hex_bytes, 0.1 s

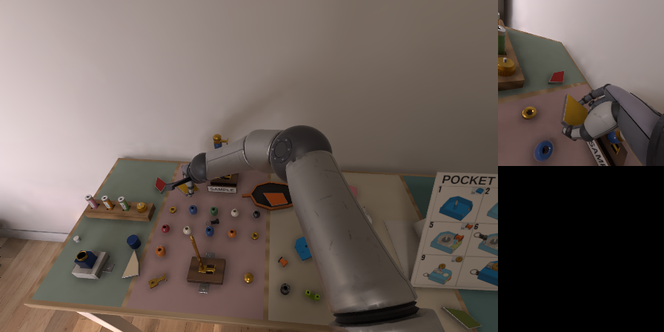R -191 594 486, -20 98 -6, -39 -3 92, 29, tips 13 11 104, 13 67 105, 5 37 53, -9 35 47. Base. Head -22 46. Camera 654, 0 72 70, 100 0 0

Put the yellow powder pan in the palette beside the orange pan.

7837327647F282C740D4A800800800800800800800800800800800800800800800800800
